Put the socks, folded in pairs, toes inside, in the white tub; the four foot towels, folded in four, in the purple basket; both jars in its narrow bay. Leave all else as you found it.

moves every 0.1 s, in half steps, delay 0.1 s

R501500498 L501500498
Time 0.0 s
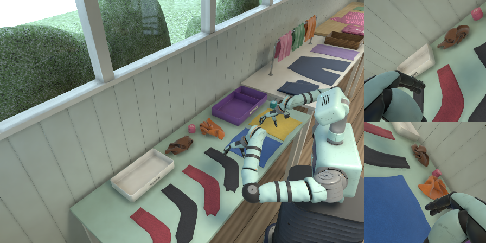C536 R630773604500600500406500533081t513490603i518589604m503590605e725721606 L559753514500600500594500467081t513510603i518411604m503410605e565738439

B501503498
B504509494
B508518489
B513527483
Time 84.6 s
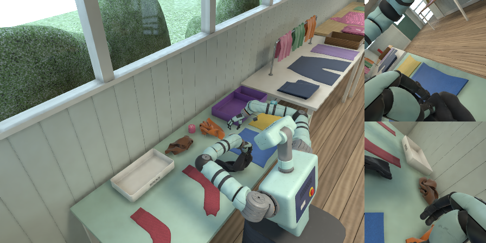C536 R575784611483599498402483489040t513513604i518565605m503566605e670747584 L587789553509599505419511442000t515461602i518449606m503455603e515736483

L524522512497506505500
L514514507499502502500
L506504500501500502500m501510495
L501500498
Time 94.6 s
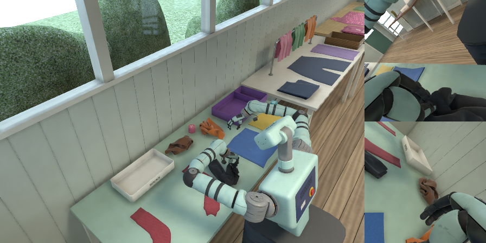C536 R575784611483599498402483489040t513513604i518565605m503566605e670747584 L562792532500600499406500467000t518461602i519449606m506456603e500741466

L536498503500496500500e513488517
L540506504502494499500e516490521
L547516506502494499500e519494526
L550520508500494500500e522500529
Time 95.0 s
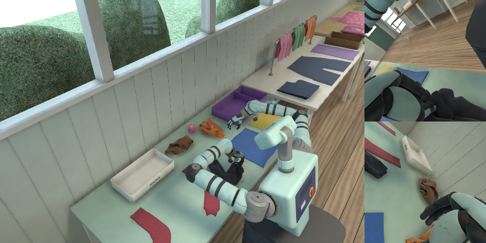C536 R575784611483599498402483489040t513513604i518565605m503566605e670747584 L571792534500600499407500463000t518461602i519449606m506456603e503738470

L548522508500494500500
L543524507502494499500
L537528507501494498500
L533530508
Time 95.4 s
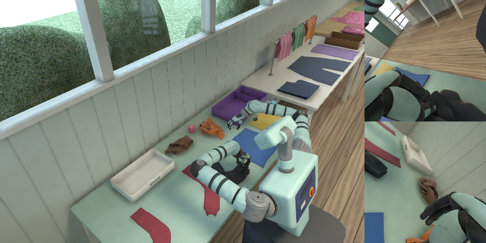C536 R575784611483599498402483489040t513513604i518565605m503566605e670747584 L581797536500600499409500459000t517461602i519449606m506456603e509739477

L529532509501496498500
L527536509503496497500
L525540508503498497500
L520538507503498497500
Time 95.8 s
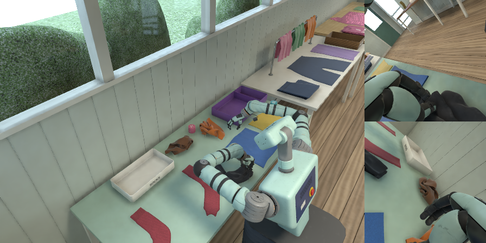C536 R575784611483599498402483489040t513513604i518565605m503566605e670747584 L587804538502600500410502456000t517461602i519449606m506456603e513743482

L513524503
L504508499
hold
hold
L499504498
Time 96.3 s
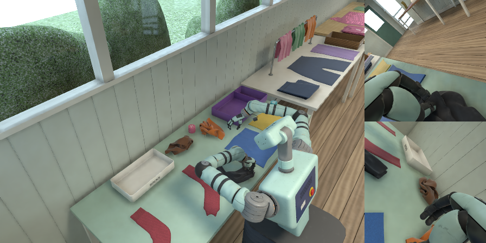C536 R575784611483599498402483489040t513513604i518565605m503566605e670747584 L590809540503600501410503456000t517461602i519449606m506456603e515747483

L499510498
L499512498
L501510498t502468478i497530484
L503506497t500476486i498524489m498507497
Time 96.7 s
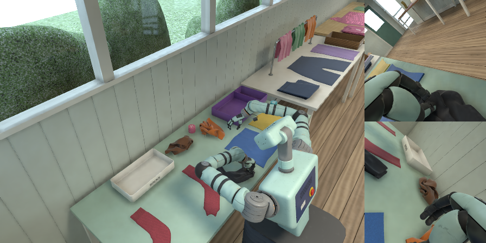C536 R575784611483599498402483489040t513513604i518565605m503566605e670747584 L589811540503600501410503456000t517461602i519449606m506456603e515749483

L506502498t497495498i498512496m498501500
L506502500t496511502i499500499m499493502
L507502502t496510502i500502499m500495502
L506500500t495516502i501496499m500489501
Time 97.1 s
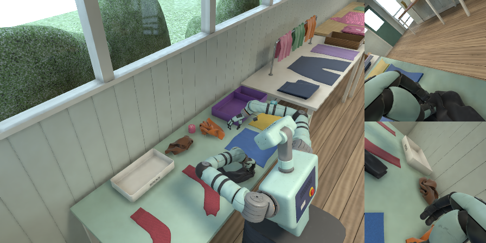C536 R575784611483599498402483489040t513513604i518565605m503566605e670747584 L590812540503600501410503456000t516463603i517449606m504454604e516749484

L506500500t496510501i501499499m500495500
L506500500t497514500i500493500m500493500
L506500500t499508500i500497500m500499500
L506500500t500512499i500492500m500494500
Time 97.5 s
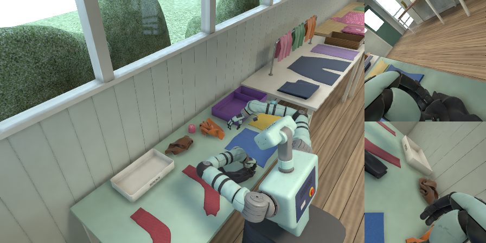C536 R575784611483599498402483489040t513513604i518565605m503566605e670747584 L592812541503600501410503456018t511477605i518447605m504446605e517749485

L506500500t500507499i500497500m500497500
L506500500t501510499i500492500m500492500
L506500500t501503500i500496500m500495500
L506500500t501502501i500492500m500492500
